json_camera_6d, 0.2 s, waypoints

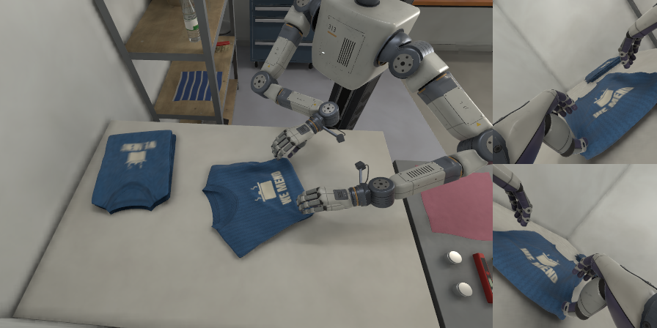R 145 -31 932, -46 67 58, -73 9 -68, 57, tips 15 11 125, 21 83 125, 4 83 125, -12 83 121, -28 85 109. L 207 132 824, -55 45 70, 83 26 49, 57, tips 15 -11 124, 21 -83 125, 4 -83 125, -12 -83 121, -28 -85 109. Base. Camera 1641, -2 -54 -84
{"right": {"position": [0.145, -0.031, 0.932], "rotation": [0.508, 0.734, -0.451, -0.729, 0.088, -0.679], "gripper": 0.057, "thumb": [0.015, 0.011, 0.125], "index": [0.021, 0.083, 0.125], "middle": [0.004, 0.083, 0.125], "ring": [-0.012, 0.083, 0.121], "little": [-0.028, 0.085, 0.109]}, "left": {"position": [0.207, 0.132, 0.824], "rotation": [-0.031, -0.854, 0.519, 0.833, 0.265, 0.485], "gripper": 0.057, "thumb": [0.015, -0.011, 0.124], "index": [0.021, -0.083, 0.125], "middle": [0.004, -0.083, 0.125], "ring": [-0.012, -0.083, 0.121], "little": [-0.028, -0.085, 0.109]}, "base": [0.000, 0.000, 0.000]}

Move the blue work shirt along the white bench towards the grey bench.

{"right": {"position": [0.140, -0.039, 0.918], "rotation": [0.508, 0.734, -0.451, -0.729, 0.087, -0.679], "gripper": 0.058, "thumb": [0.015, 0.010, 0.125], "index": [0.021, 0.084, 0.125], "middle": [0.004, 0.083, 0.125], "ring": [-0.012, 0.083, 0.121], "little": [-0.028, 0.086, 0.109]}, "left": {"position": [0.201, 0.124, 0.810], "rotation": [-0.031, -0.855, 0.517, 0.836, 0.262, 0.483], "gripper": 0.057, "thumb": [0.015, -0.011, 0.124], "index": [0.021, -0.083, 0.125], "middle": [0.004, -0.083, 0.125], "ring": [-0.012, -0.083, 0.121], "little": [-0.027, -0.085, 0.109]}, "base": [0.000, 0.000, 0.000]}
